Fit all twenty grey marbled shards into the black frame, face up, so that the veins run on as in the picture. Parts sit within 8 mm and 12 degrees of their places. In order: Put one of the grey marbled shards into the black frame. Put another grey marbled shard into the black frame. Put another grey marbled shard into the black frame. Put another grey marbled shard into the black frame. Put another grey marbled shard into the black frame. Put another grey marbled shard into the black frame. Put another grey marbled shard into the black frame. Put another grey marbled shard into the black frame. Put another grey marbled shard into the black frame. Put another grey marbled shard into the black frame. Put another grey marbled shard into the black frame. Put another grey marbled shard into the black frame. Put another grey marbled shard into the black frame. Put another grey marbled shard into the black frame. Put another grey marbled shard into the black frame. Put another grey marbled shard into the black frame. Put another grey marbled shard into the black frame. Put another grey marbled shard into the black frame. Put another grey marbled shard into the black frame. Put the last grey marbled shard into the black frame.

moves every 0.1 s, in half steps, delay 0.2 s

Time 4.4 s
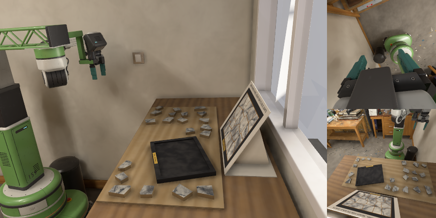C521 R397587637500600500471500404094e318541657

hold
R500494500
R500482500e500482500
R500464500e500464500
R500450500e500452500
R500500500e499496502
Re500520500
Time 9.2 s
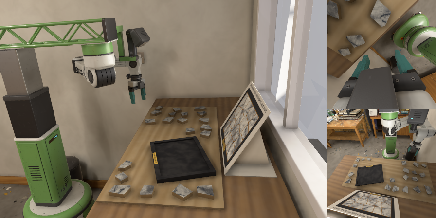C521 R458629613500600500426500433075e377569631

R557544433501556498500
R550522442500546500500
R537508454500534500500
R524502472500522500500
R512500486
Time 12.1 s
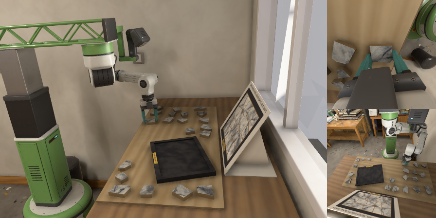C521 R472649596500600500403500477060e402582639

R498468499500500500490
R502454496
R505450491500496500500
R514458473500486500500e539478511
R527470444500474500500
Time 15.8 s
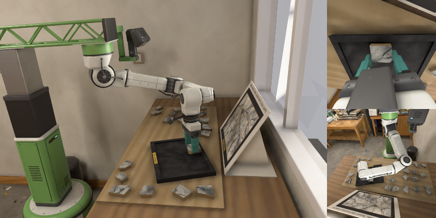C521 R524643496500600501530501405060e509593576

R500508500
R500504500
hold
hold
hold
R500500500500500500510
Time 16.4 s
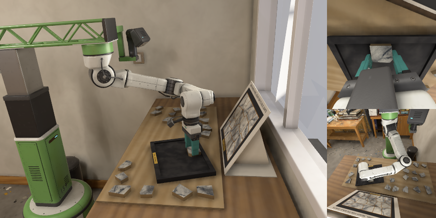C521 R524645496500600501530501405060e509594576

R500500500500500500507
hold
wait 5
R498484499
R498470499e506480501
R497464496500504500500e508478497
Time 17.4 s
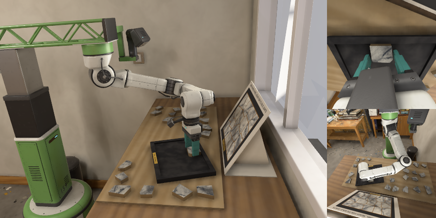C521 R524645496499600501530501405067e509594576

R493468492500510500500e508480493
R479474476500524500500e511482479
R466482458500542500500e514484464
R456492441500558500500e516488447
R451496434500566500500e515490440
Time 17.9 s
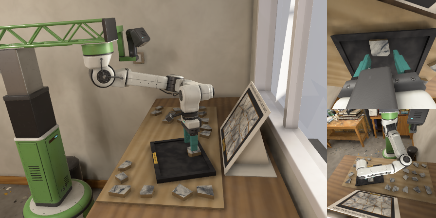C521 R521637492500600501519501402067e511588572

R445498431500568500500e513490435
R445500431500570500500e511490431
R445500431500570500500e508490428
R445500431499570502500e505490429
R446500430499568502500
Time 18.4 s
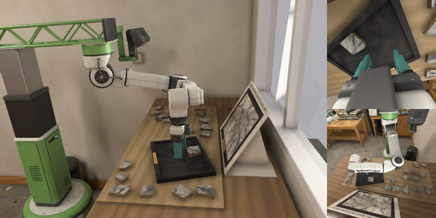C521 R508637475500600501460501408067e515586555

R448500430500568500500
R445498431498570499500
R445498431498570499500
R448502430499570502500e488488424
R448506430499570502500e484486422
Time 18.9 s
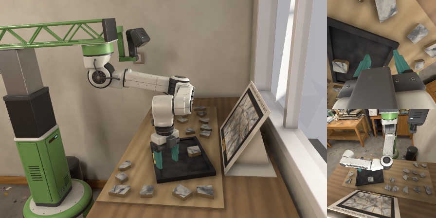C521 R494637457500600500414500450067e514584535

R449508433500568500500
R449512438498564499500
R458510447498554499500
R468506461500540500500
R482502475500524500500
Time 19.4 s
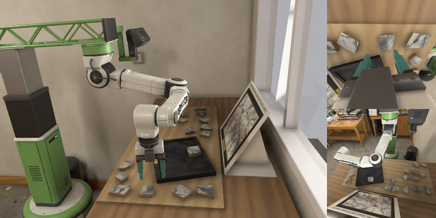C521 R481639440500600500400500507067e509582516

R490500488500512500500
R496500495
hold
hold
hold
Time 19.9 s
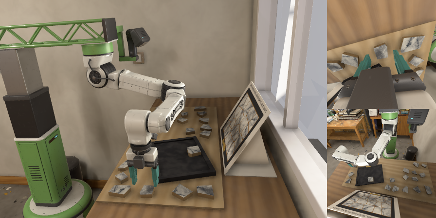C521 R477640435500600500403500523067e507582512

hold
R502508501500498500500
R503518499497494501500
R501530498497494501500
R500532500500494500500e497512501
R500530500
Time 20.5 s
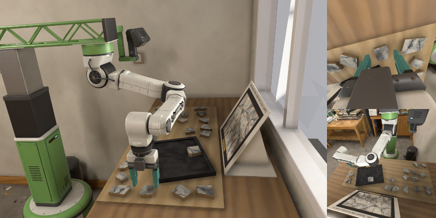C521 R478643435500600499402500520067e507584513

R500524500
R500516500
R500506500
hold
hold
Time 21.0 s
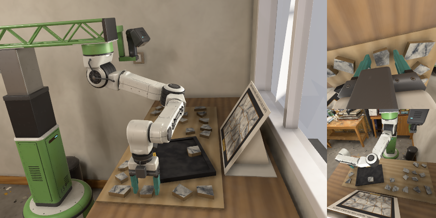C521 R478649435500600500402500519067e506586512

R500500500500500500460
R500500500500500500460
R500500500500500500460
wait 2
R499498502500500500460
R499498502500500500460
R500498500500500500490
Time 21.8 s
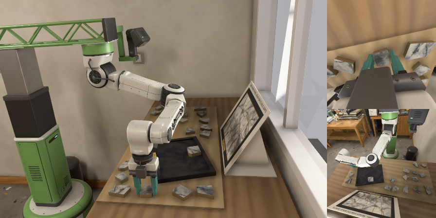C521 R478649435500600500402500519045e506587513

R500488500500500500490
R498468499500500500490
R499452502500498500500
R501448507500494500500
R504456527500484500500e515480523
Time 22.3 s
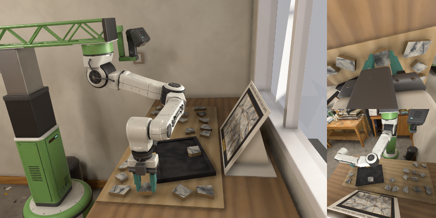C521 R478643435500600500402500518044e507584512

R509468552500466500500e522486545
R512482576500448500500e527498570
R514492595500438500500e527510588
R517498603502432501500e522518597
R517500606502428501500e518516604
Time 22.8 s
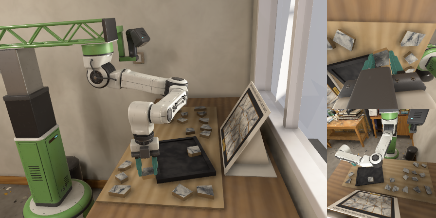C521 R480636450501600499401500484044e512582526

R517500606502428501500
R517500608502430501500
R517500606502430501500
R517500606502428501500e491514613
R517500606500428500500e490484616
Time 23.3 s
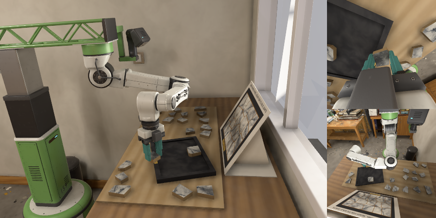C521 R484636477500600500430500429044e514587554

R517502608500428500500e482480619
R516504605502430501500e471496618
R516506600501432503500e458512616
R515506589502440501500e457512601
R512506573500452500500e457510584
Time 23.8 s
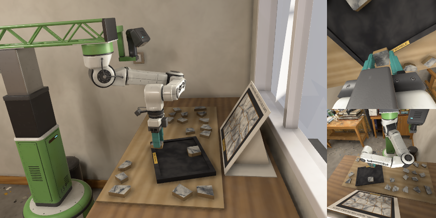C521 R489637505500600500486500401044e508587585

R507504548500466500500
R504500527500480500500
R503500511
hold
R500500500
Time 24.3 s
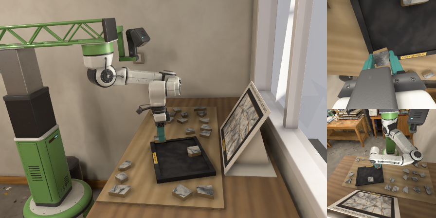C521 R490638516500600500513500401044e500588598

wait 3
R498504499
R498508499
R498514499500502500500
R500518500
R499520502
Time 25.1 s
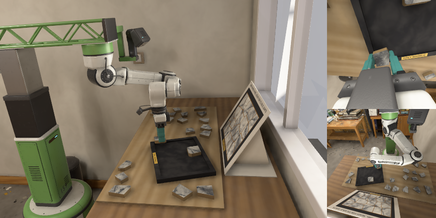C521 R490640516500600500513500401044e500589598

R499520502
R500518500
R500514500
R500508500
R500504500
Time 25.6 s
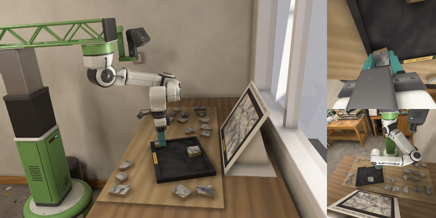C521 R490645516500600500512500401044e499592598

hold
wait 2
R500500500500500500510
R500500500500500500507
hold
hold
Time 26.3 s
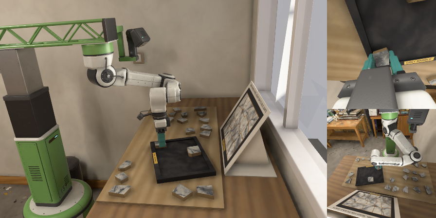C521 R490645516500600500512500401044e499593598

hold
hold
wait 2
R498484499500500500516
R500470500
R504466505501502498500
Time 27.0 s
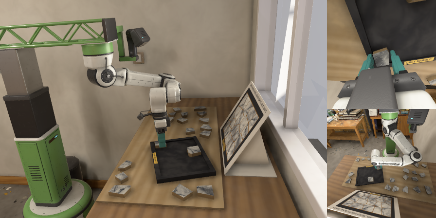C521 R490644516500600500512500401051e499592598

R514470512502504501500
R539476529500512500500
R565482549500522500500e473464552
R586490565500530500500e463464562
R599496574500532500500e459468562
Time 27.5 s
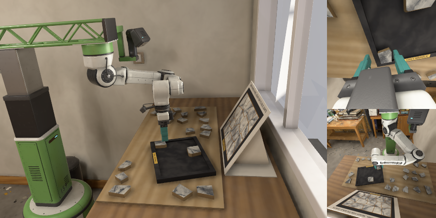C521 R498637522500600500504500400067e497586604

R605500579500534500500
R605500581500536500500
R605502579500536500500
R605506579501536498500
R603510576501534498500e493488510
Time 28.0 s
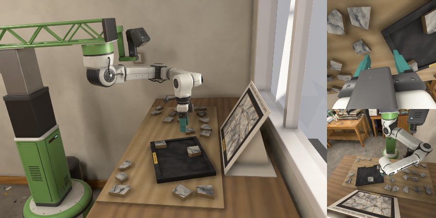C521 R524637542499600500474500404067e488580616

R596512572501532498500e498490504
R582510560501528498500e503492499
R562506545501522498500e507494495
R538502526500514500500e504496497
R519500512
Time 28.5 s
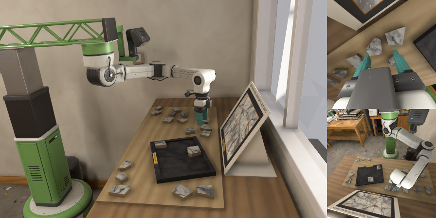C521 R547640560500600500450500414067e488578617

R507500504501502498500
hold
hold
hold
hold
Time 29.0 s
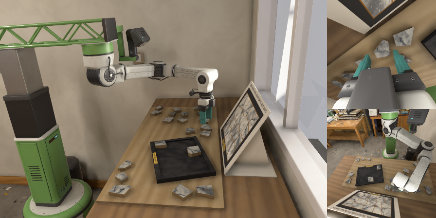C521 R549640561500600500447500415067e488577617

R500508500
R501518498
R501530498500502500500
R499534497
R498530499
R500524500
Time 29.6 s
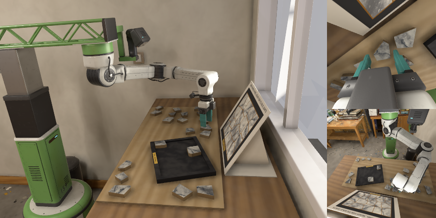C521 R550645561500600500446500416067e488581616

R500514500
R500506500
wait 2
R500500500500500500460
R500500500500500500460
R500500500500500500460
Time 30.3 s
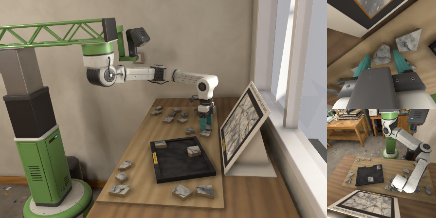C521 R550649561500600500446500416067e488583616

hold
R500500500500500500460
R500500500500500500460
R500500500500500500490
R498500499500500500490
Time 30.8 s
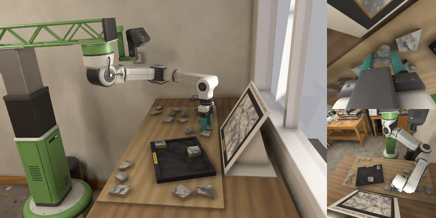C521 R550649561500600500446500416052e488583616

R498488499500500500490
R500468500
R500450500500502500500e501468507
R496448495500506500500e505466503
R489456483499518502500e504474502
R482468466499536502500e507488495
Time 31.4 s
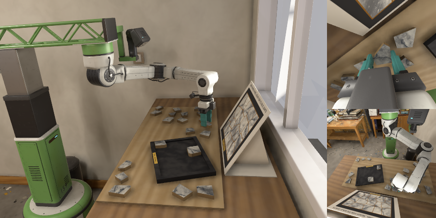C521 R549641561500600500445500417052e488578616

R472480450500554500500e510502489
R464492439500566500500e515506483
R462498433500572500500e520500479
R461498431500574500500
R461498431500576500500
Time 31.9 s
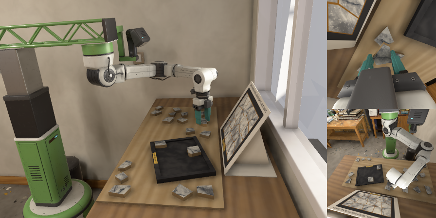C521 R542636548500600500413500452052e492577613

R461500432500574500500
R461500432500574500500e525498468
R461500432499574502500e528494463
R461500431499574502500e530494459
R461500431498574499500e528496458
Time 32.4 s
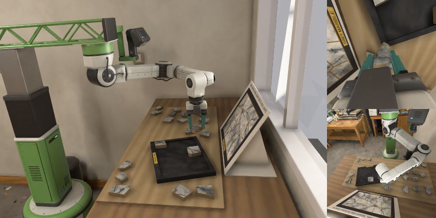C521 R532636530500600500401500517052e498576605

R461498432498574499500e528492458
R461498432500574500500
R461500432500574500500
R461500432500574500500
R462504433500574500500
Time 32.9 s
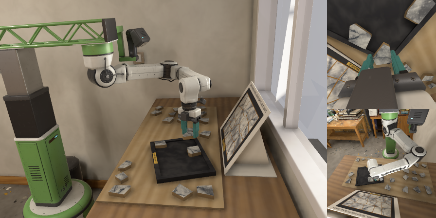C521 R522636512500600500433500575052e506575593

R462506433500572500500e525500443
R467506442500564500500e521496446
R472504454500550500500e516496456
R481504468499534502500
R489502481497520501500
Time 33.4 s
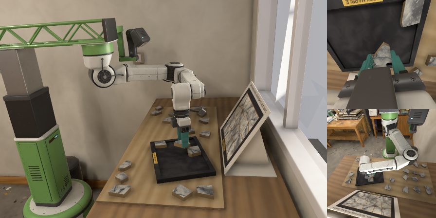C521 R514638497500600500486500599052e512574579

hold
R498498499500502500500
R500498500
hold
hold
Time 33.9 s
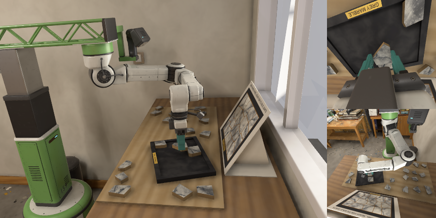C521 R512638494500600500496500600052e513575577

hold
R500504500501500498500
R500510500501502498500
R498516499
R500518500
R500520500
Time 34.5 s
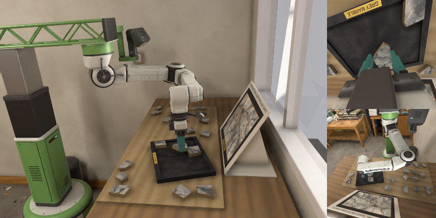C521 R512640494500600500497500600052e513576576

R500520500
R498518499
R500514500
R500508500
R500504500
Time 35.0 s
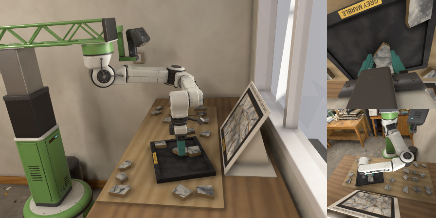C521 R512645494500600500497500600052e512579576

hold
hold
R500500500500500500510
R500500500500500500507
hold
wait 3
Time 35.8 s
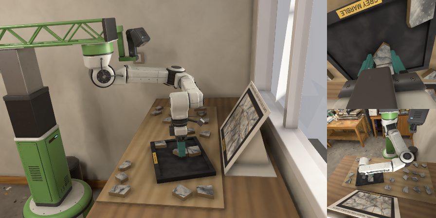C521 R512645494500600500497500600059e512579576

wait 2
R500484500
R499470502
R499466506500498500500
R500470518500494500500e497480519
R500476547500482500500e487480547
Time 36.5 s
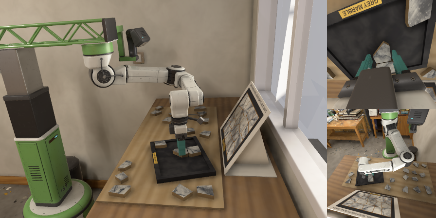C521 R512642494500600500497500600059e512577577

R499482580500470500500e472484580
R502490609500460500500
R502496623500456500500
R501500629500454500500
R500500631502452501500e415516612
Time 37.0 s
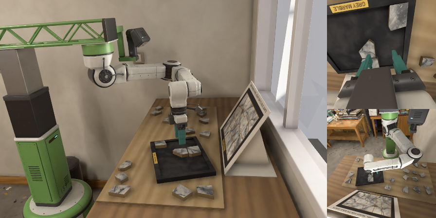C521 R512637513501600500473500596059e503574598

R502500632502452501500
R502500632500452500500e396520597
R502500632500454500500
R501500629499452502500
R503498630502452501500
